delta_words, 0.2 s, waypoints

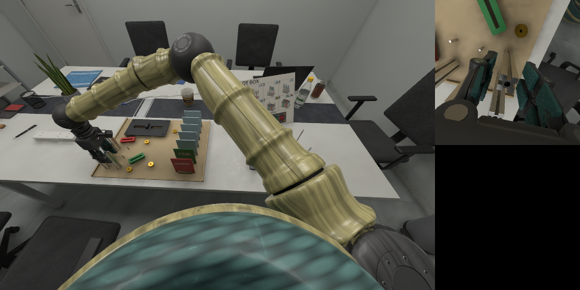R -506 589 416, 1 100 0, -5 0 -100, 42. Base. Head -15 51. Camera 709, 0 78 63, 100 0 0

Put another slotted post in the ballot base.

R right 1 down 9 away 1 tipaway 0 B500500500 E500500
